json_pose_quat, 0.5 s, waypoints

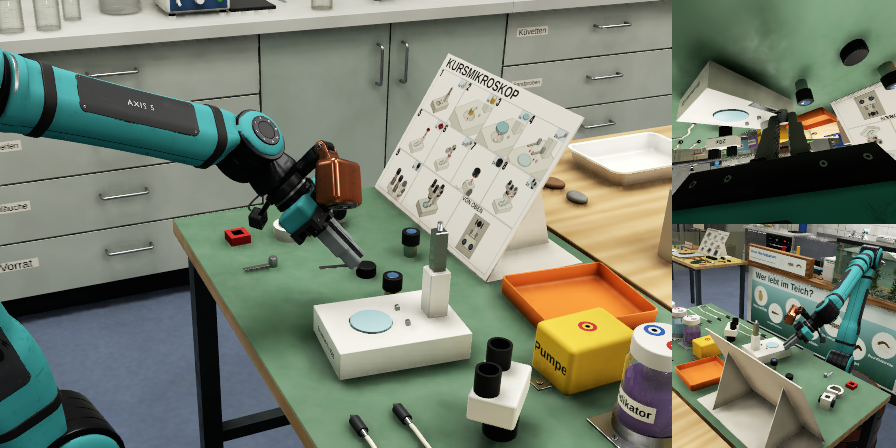R 461 -183 93, 37 -60 -71, 85 52 0, 14. Camera -392 -940 685, 66 61 -43, 69 -73 1
{"arm": {"position": [0.461, -0.183, 0.093], "rotation": [0.333, 0.450, 0.807, -0.188], "gripper": 0.014}}

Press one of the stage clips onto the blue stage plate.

{"arm": {"position": [0.451, -0.278, 0.080], "rotation": [0.339, 0.430, 0.816, -0.184], "gripper": 0.000}}
